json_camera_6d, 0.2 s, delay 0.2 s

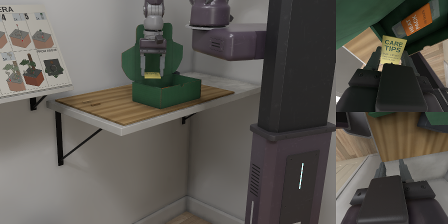R 187 -258 1712, -2 96 29, -73 -22 65, 39. L -58 -146 1501, -4 96 29, 100 1 9, 58. Base. Camera 434, 3 -96 -29
{"right": {"position": [0.187, -0.258, 1.712], "rotation": [-0.681, 0.199, -0.704, -0.732, -0.218, 0.646], "gripper": 0.039}, "left": {"position": [-0.058, -0.146, 1.501], "rotation": [-0.085, -0.292, 0.953, 0.996, 0.010, 0.092], "gripper": 0.058}, "base": [0.000, 0.000, 0.000]}

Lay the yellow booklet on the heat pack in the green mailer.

{"right": {"position": [0.187, -0.258, 1.712], "rotation": [-0.681, 0.198, -0.705, -0.732, -0.218, 0.646], "gripper": 0.039}, "left": {"position": [-0.029, -0.148, 1.540], "rotation": [0.329, -0.267, 0.906, 0.944, 0.128, -0.306], "gripper": 0.055}, "base": [0.000, 0.000, 0.000]}
